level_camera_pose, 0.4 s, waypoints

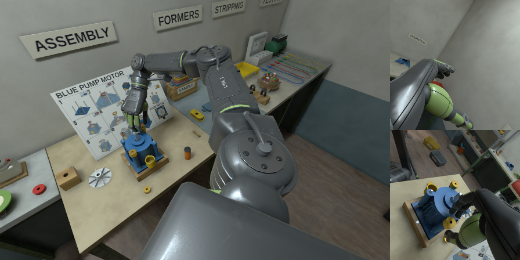R -205 457 476, -3 100 -8, -27 -8 -96, 32, tips 14 23 124, 24 70 125, 7 71 125, -10 40 65, -22 40 58. L -515 16 -209, -75 16 64, 66 29 69, 96, tips 15 12 123, 21 -106 124, 4 -106 125, -13 -107 122, -28 -104 102. Base. Head -65 45. Camera 1427, 0 71 70, 100 0 0
R449614369497600492473492404032t500500500i500500500m500500500r500500500l500500500 L371504198425516564566529569096t500500500i500500500m500500500r500500500l500500500 B500500500 E500500

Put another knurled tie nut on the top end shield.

R449612369498600492473492404032r500500501l500500501
